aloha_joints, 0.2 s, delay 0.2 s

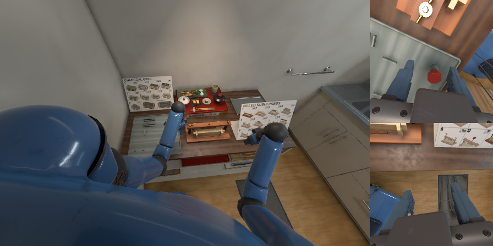R joints -4 15 118 0 -112 -36, 548 -179 1104, 36 3 -93, 62 -76 21, 64. L joints 5 14 100 0 -113 -49, 512 252 993, 2 0 -100, -70 -71 -1, 58. Torso joints 800. Base. Head 24 54. Camera 97 30 1716, 54 24 -81, 41 -91 0
[0.086, 0.246, 1.744, 0.003, -1.971, -0.863, 0.62, -0.075, 0.266, 2.053, 0.006, -1.949, -0.635, 0.68, 0.800, 0.000, 0.000, 0.000, 0.420, 0.943]

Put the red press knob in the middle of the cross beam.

[0.178, 0.098, 1.839, 0.000, -1.938, -0.286, 0.62, -0.075, 0.266, 2.052, 0.005, -1.949, -0.635, 0.68, 0.800, 0.000, 0.000, 0.000, 0.419, 0.943]
